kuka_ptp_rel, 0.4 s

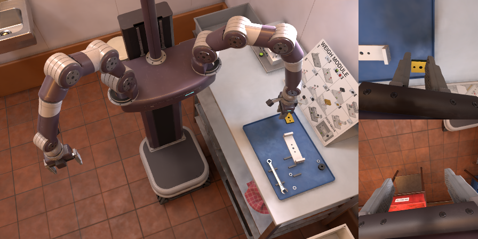R joints 60 14 37 97 0 32 -60, 239 -498 243, 0 0 -100, 0 100 0, 94. L joints 51 45 29 91 -1 16 22, 295 481 95, -1 -1 -100, -95 31 1, 28. Torso joints 887. Base. Camera 909 -224 1496, -48 15 -87, 37 93 -4

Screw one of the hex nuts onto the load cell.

L: PTP_REL {A1 -11.77, A2 7.78, A3 -4.59, A4 -10.42, A5 -0.14, A6 7.28, A7 9.06}
